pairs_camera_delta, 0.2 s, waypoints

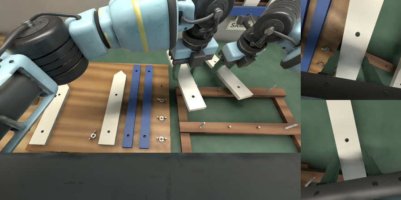R 266 -120 499, -9 28 96, 96 -24 16, 49. L 109 -83 436, -1 50 86, 98 -17 11, 49. Base. Head 0 60. Camera 1245, 0 -50 -87

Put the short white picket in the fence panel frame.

R: position x=+9 y=-1 z=-34 rotation rx=+3.2 ry=+0.7 rz=+1.7 grip=-10 | L: position x=+0 y=+0 z=-1 grip=-10 | base forward=+0 left=+0 turn_left=+0.0
